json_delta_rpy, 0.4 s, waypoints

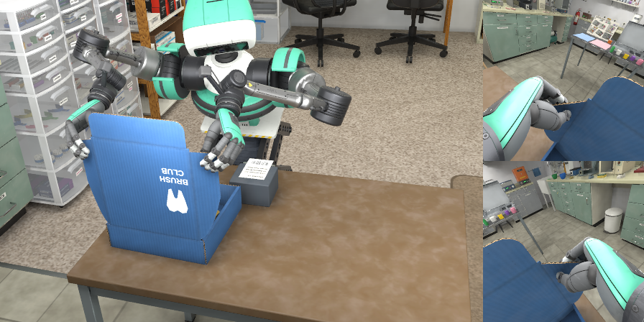R 760 -154 290, 60 48 -64, 62 -78 -1, 0, tips 14 40 123, 21 52 125, 4 56 126, -13 63 122, -27 50 109. L 764 150 293, 61 -46 -65, -61 -79 -1, 0, tips 15 -41 123, 21 -54 126, 4 -56 126, -12 -59 122, -28 -51 109. Base. Camera 1814 587 926, -83 -27 -49, -29 96 -5

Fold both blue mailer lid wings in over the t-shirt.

{"right": {"position": {"x": -0.2, "y": 16.4, "z": -1.7}, "rotation": {"roll": 0.1, "pitch": 0.3, "yaw": -5.6}, "thumb": {"thumb_x": 4.8, "thumb_y": 6.0, "thumb_z": -1.7}, "index": {"index_x": -0.1, "index_y": -4.7, "index_z": -1.7}, "middle": {"middle_x": 0.5, "middle_y": -7.1, "middle_z": -3.1}, "ring": {"ring_x": 0.4, "ring_y": -4.4, "ring_z": -1.3}}, "left": {"position": {"x": -0.7, "y": -16.6, "z": -1.2}, "rotation": {"roll": 0.1, "pitch": 0.1, "yaw": 5.7}, "thumb": {"thumb_x": 3.5, "thumb_y": -5.6, "thumb_z": -1.0}, "index": {"index_x": -0.1, "index_y": 6.4, "index_z": -2.2}, "middle": {"middle_x": 0.1, "middle_y": 7.1, "middle_z": -3.0}, "ring": {"ring_x": 0.5, "ring_y": 4.7, "ring_z": -1.6}, "little": {"little_x": 0.1, "little_y": -0.6, "little_z": 0.2}}, "base": {"forward": 0.0, "left": -0.1, "turn_left": 0.0}}
